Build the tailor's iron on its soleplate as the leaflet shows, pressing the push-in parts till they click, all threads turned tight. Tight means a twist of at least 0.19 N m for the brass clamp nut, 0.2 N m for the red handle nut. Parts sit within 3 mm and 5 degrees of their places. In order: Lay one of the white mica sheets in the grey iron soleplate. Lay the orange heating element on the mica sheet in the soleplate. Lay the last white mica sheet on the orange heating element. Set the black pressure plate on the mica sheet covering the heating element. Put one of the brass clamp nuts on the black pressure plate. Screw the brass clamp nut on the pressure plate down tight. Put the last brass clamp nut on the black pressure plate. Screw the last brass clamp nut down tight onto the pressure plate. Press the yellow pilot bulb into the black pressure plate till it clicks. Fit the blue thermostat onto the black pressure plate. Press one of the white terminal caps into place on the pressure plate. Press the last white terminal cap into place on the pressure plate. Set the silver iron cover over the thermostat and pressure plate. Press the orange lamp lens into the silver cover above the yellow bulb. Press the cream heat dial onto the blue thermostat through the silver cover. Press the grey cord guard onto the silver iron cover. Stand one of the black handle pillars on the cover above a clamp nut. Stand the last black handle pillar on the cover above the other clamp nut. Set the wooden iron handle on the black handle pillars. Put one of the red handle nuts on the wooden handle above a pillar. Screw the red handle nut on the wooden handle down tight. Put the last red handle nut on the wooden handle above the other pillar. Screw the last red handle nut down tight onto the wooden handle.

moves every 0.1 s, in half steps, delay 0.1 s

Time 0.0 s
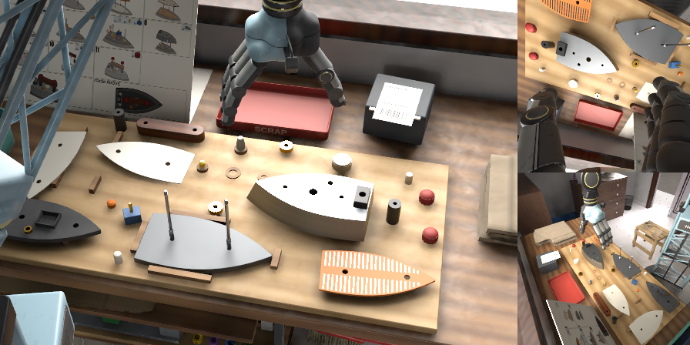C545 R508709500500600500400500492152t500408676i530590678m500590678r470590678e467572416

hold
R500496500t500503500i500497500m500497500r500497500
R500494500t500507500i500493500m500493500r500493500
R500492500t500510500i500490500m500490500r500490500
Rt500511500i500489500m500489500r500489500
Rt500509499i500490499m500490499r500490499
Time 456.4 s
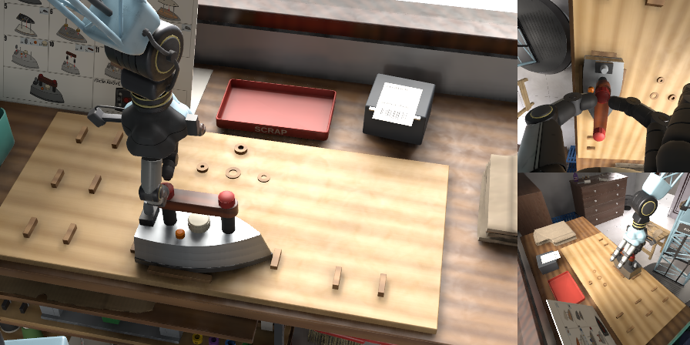C545 R460731474500600502508498600017t500477663i530625657m500517660r470624658e424571412

R498498501500394500500
R497500500500394500500t500503497
R500500500501396502500
R499500498501396502500
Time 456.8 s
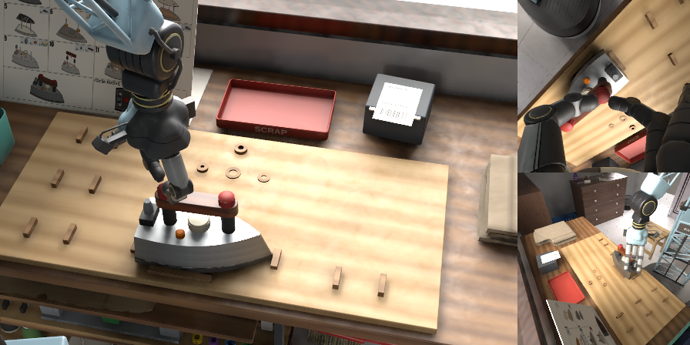C545 R460731474499600501439499579015t500479658i530625657m500517660r470624658e431570409

R499498498500396500500
R499500498500396500500
R499500498500396500500
R500500497501396502500
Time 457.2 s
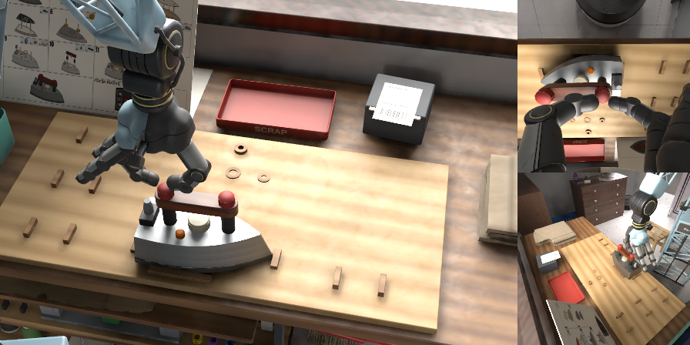C545 R460731474499600500402499518014t500480657i530625657m500517660r470624658e438570407

R500504497501394502500e528504491
R502512499500392500500
R502518499500402500500
R499514498500438500500t500499501
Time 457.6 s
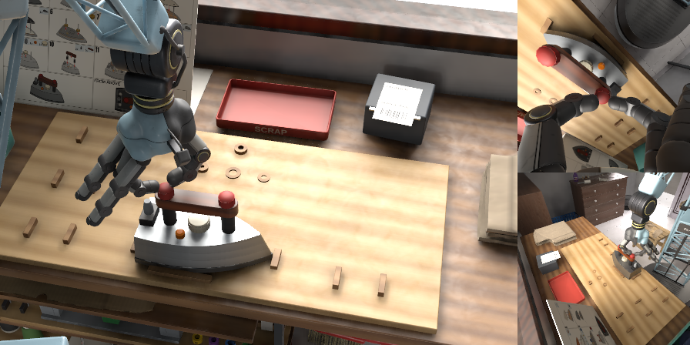C545 R460732473499600499415499447013t500481657i530625657m500517660r470624658e444571405

hold
Rt500498504
hold
Rt500498505m500498500
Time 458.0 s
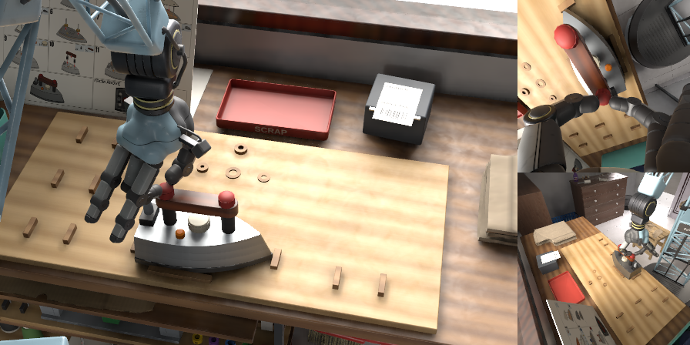C545 R460732473499600499433499426014t500481655i530625657m500519660r470624658e446572404

R497510500500528500500
R497510500500568500500t500498506
R497510500498600501500t500497506
R497512500498610501500m500497499
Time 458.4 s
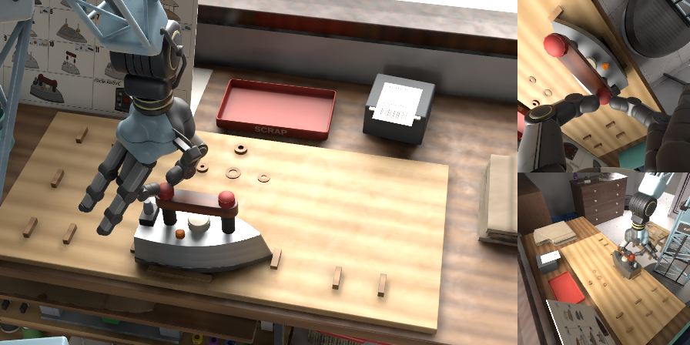C545 R460732473499600500415500447014t500482656i530625657m500519661r470624658e445571405

R497512500498610501500t500496506
R497514500498608501500
R497514500498608501500t500496506
R499514498498608501500t500496507
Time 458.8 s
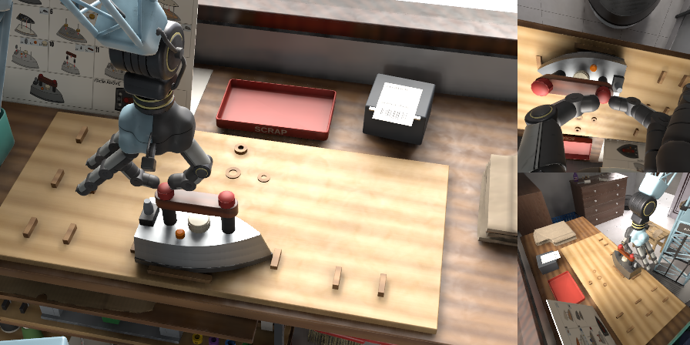C545 R460732474499600501402499518013t500481656i530625657m500518660r470624658e438571407

R499514498498608501500t500495507
R497514500500608500500
R497516500500608500500
R497516500500608500500t500494507m500498499
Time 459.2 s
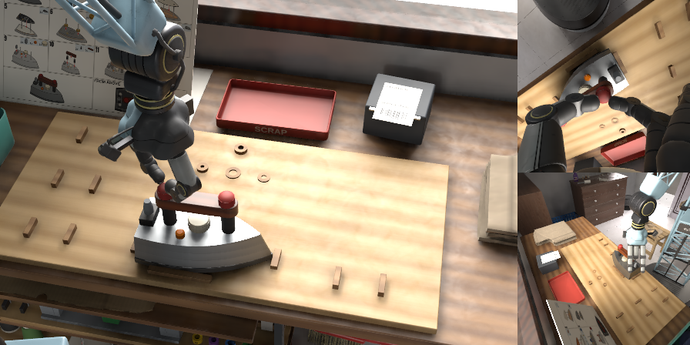C545 R461732474500600501439499580013t500481657i530625657m500517660r470624658e432571410

R497516500501608502500
R498516501500608500500t500494507
R498516501500608500500t500493507e457510530
R498516501500608500500
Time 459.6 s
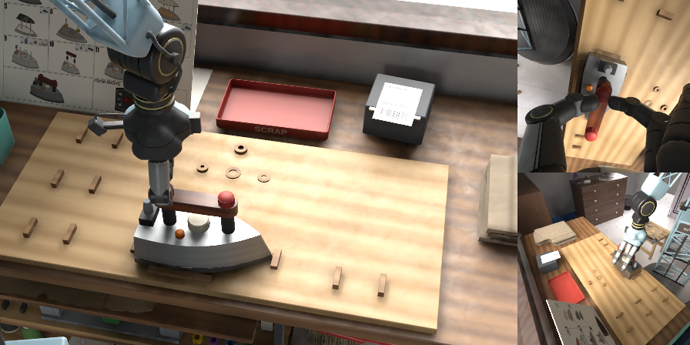C545 R461732474500600501508499600012t500481657i530625657m500517660r470624658e425571413

R498516501500610500500t500493508
R500512500500610500500
R500508503500608497500t500494507m500500501
R500504503500564497500t500495506m500501501
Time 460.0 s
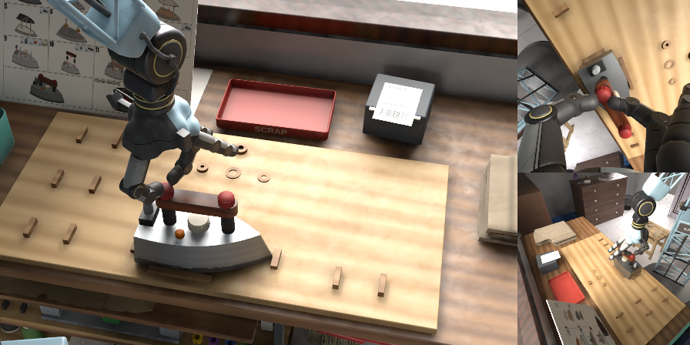C545 R461732473500600501573499568014t500479659i530625657m500516659r470624658e417572416

R501500504500486497500
R500500503502424499500t500498502m500501500
R500500500502398499500t500499501m500501500
R500502500500394500500
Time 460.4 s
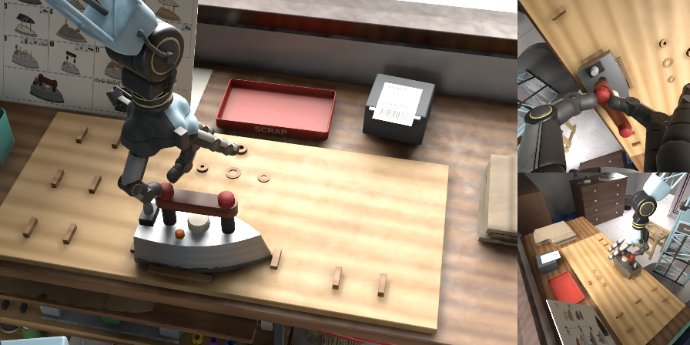C545 R461731474501600501562498578017t500477662i530625657m500517660r470624658e416572416

R498502501500394500500t500501499
R498500501501396502500t500503497
R497498500501396502500t500504496
R500500500500396500500t500504495
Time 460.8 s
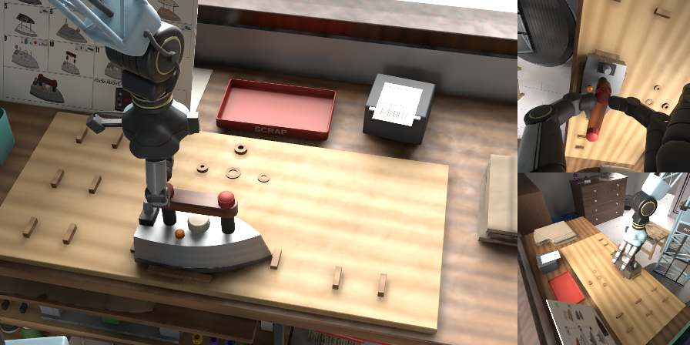C545 R460731474500600502494498600017t500477661i530625657m500517660r470624658e424571413

R498502501500396500500t500503497
R498500501500396500500
R499500498501396502500e529498488
R499500498501394502500
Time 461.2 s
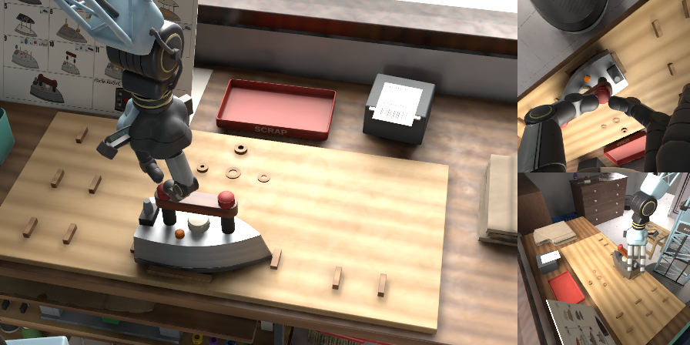C545 R460731474499600501429499570013t500480658i530625657m500517660r470624658e431570410

R499500498500394500500
R499500498500396500500
R500500497500396500500
R500500497501396502500
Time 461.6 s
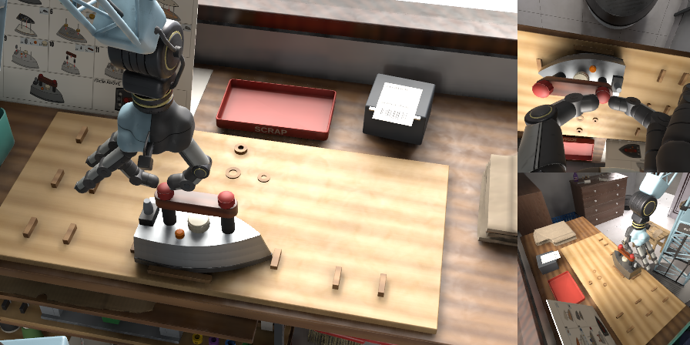C545 R460731473499600500400499504013t500481657i530625657m500517660r470624658e436570408

R502502499501396502500
R500506500500396500500
R500508500500426500500
R498510501500500500500t500499501
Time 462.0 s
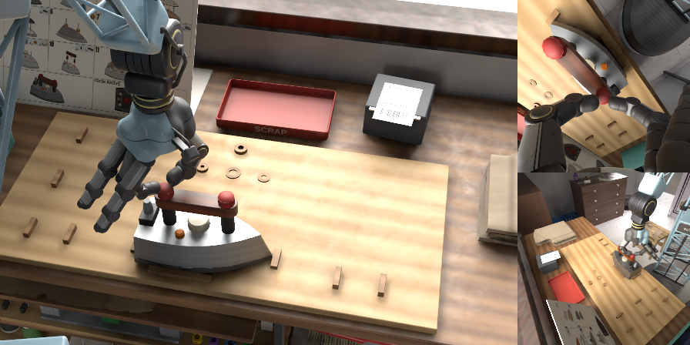C545 R460732473499600499423499436013t500481657i530625657m500517660r470624658e443571405

R497514500500570500500
R497514500500604500500
R499512498500610500500t500498503
R499512498498608501500t500498504
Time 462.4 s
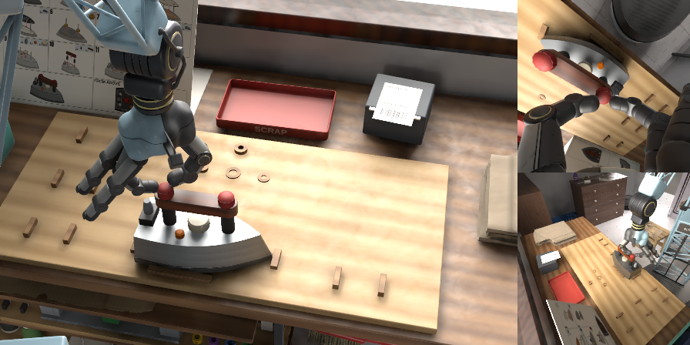C545 R460732474499600501403499475014t500481655i530625657m500519660r470624658e442571407

R499512498498608501500
R499512498498608501500t500498505m500497499e462504523
R498512497500610500500
R497512500500610500500t500497506
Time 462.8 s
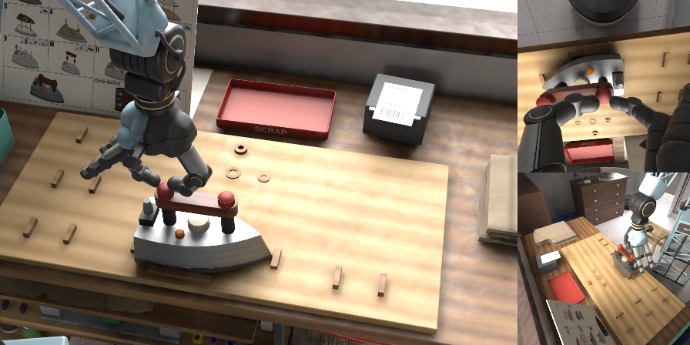C545 R460732474499600501411498546014t500481655i530625657m500519660r470624658e435571409

R499512498500608500500t500497506
R499512498498608501500t500497506
R497514500498608501500t500496507m500497500
R497514500500608500500
